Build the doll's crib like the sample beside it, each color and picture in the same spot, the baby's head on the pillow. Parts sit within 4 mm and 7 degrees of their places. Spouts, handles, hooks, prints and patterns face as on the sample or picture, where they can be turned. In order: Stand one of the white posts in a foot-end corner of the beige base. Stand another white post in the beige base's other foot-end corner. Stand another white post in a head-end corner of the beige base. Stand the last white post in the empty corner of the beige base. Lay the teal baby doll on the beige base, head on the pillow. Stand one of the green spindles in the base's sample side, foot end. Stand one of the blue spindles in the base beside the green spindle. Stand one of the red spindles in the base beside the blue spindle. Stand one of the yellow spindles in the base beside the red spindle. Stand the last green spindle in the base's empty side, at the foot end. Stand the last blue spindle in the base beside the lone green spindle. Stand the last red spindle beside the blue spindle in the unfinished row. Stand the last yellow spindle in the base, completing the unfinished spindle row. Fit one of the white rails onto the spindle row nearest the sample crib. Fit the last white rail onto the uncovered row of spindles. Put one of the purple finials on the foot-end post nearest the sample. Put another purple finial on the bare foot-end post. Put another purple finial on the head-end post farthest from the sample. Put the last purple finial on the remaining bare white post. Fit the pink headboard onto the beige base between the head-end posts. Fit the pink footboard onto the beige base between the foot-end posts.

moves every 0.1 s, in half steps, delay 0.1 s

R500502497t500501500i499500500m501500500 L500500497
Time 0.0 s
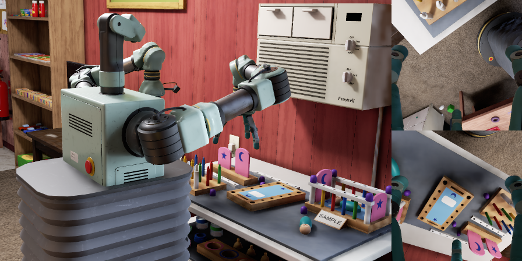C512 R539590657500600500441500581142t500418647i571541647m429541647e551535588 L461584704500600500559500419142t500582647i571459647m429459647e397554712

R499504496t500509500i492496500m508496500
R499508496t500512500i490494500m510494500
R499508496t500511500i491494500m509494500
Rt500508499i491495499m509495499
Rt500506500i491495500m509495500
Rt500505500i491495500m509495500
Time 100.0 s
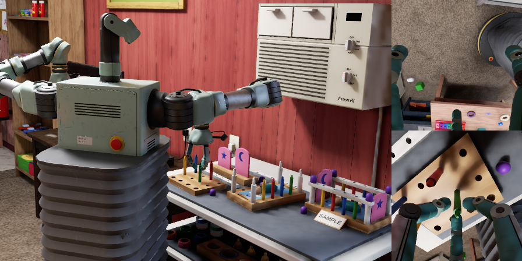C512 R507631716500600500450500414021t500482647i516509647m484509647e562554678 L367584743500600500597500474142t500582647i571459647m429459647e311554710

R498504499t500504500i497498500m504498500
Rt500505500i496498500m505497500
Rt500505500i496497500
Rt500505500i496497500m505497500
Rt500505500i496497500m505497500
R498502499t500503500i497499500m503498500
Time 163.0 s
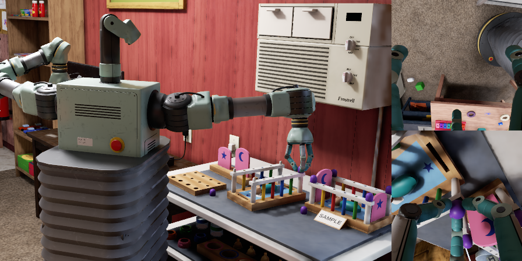C512 R599623689505598481585486450021t500483645i516509645m483511646e578554633 L367584743500600500597500474142t500582647i571459647m429459647e311554710

R488458514500502500500t500494501i505503501
R473454539501506498500
R456462564501510498500t500497500
R440482592505514498500
R428500613507516499500t500499500
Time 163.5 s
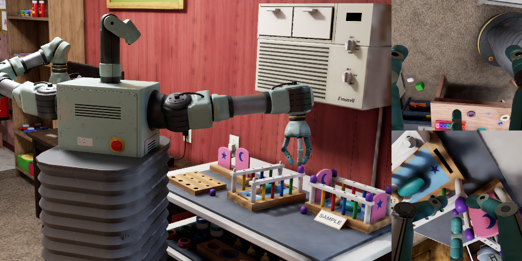C512 R596617693505598481584485447033t500476646i521512646m478513646e578551637 L367584743500600500597500474142t500582647i571459647m429459647e311554710

R421518623511518500500
R419532624513516501500
R423554618514514503500
R429574609517508505500
R437594600519504506500e477548566
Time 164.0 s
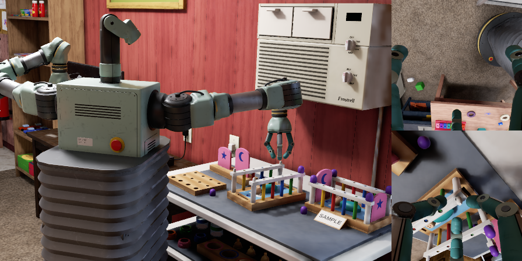C512 R582620716504599486578489438034t500475646i521512646m478513646e573551655 L367584743500600500597500474142t500582647i571459647m429459647e311554710

R445604587520500504500
R456600571518498503500
R468586552514498502500
R479558530510498502500
hold
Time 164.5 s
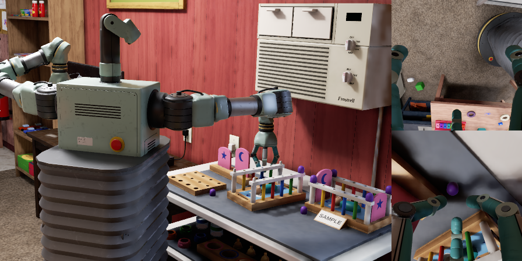C512 R571638733501600497577498437034t500475646i521512646m478513646e569561667 L367584744500600500597500474142t500582647i571459647m429459647e311554710

hold
R498504499
hold
hold
R498514499
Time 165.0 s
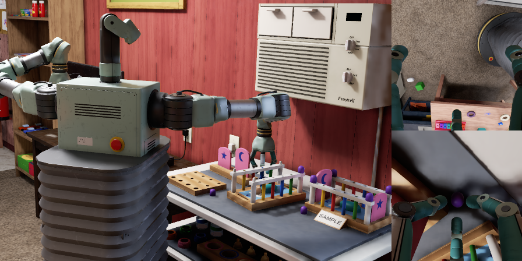C512 R570642735500600500578500437034t500475646i521512646m478513646e568564668 L367584744500600500597500474142t500582647i571459647m429459647e311554710

R500528500
R500538500
R500536500
R498528499
hold
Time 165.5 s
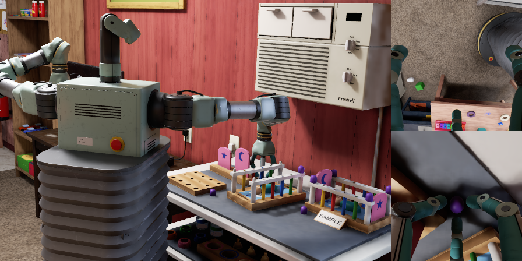C512 R571646735500600500578500437034t500475646i521512646m478513646e568566669 L367584744500600500597500474142t500582647i571459647m429459647e311554710

hold
hold
hold
Rt500503500i497499500m503498500
R498502499t500504500i497498500m504498500
Rt500504500i497498500m504498500
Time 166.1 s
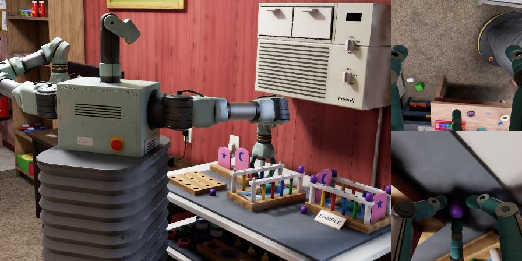C512 R571648735500600500578500437031t500476646i520512646m479512646e568567669 L367584744500600500597500474142t500582647i571459647m429459647e311554710

Rt500504500i497498500m504498500
Rt500504500i497498500m504498500
Rt500504500i496498500m504498500
Rt500504500i496498500m504497500
R498498499t500500501i496498500m500499500
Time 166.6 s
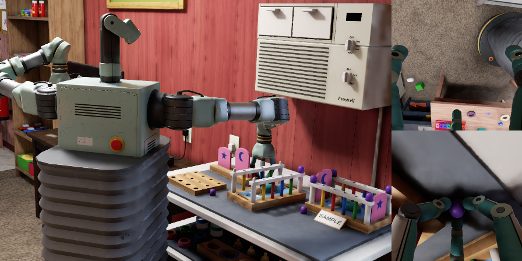C512 R571649735500600500578500437020t500482647i516509646m485509647e568568669 L367584744500600500597500474142t500582647i571459647m429459647e311554710

R499480497t500503499i496498498m504497498
R500458494t500509495i489494493m512493493
R507430483500498500500t500515492i483490490m519490489
R517408470i483490490m519490489
R526396452500496500500
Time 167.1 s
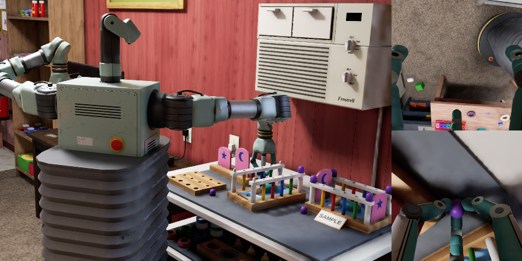C512 R571642734500600500578500437016t500484646i514508646m486508646e569565668 L367584744500600500597500474142t500582647i571459647m429459647e311554710

R533394440500494500500i483490490
R538396429500494500500
R542404424500492500500
R542418424
R539440432498494499500
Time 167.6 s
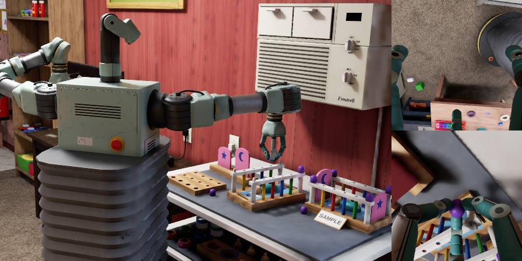C512 R579622722500600501580500440016t500484646i514508646m486508646e574554654 L367584743500600500597500474142t500582647i571459647m429459647e311554710

R528474447
R517504464498496499500
R508516480
hold
hold
